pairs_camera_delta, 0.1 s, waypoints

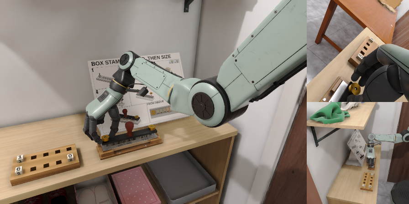R -166 116 742, -1 88 47, -86 23 -46, 29, tips 19 32 149, 31 80 150, 8 80 150, -13 49 80. Camera 508, 3 -89 -45

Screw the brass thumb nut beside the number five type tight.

position x=+0 y=+0 z=-1 rotation rx=+0.0 ry=-15.3 rz=-8.0 grip=-1 thumb thumb_x=-1 thumb_y=-1 thumb_z=+0 index index_x=+0 index_y=+0 index_z=+0 middle middle_x=+0 middle_y=+0 middle_z=+0 ring ring_x=+0 ring_y=+0 ring_z=-1
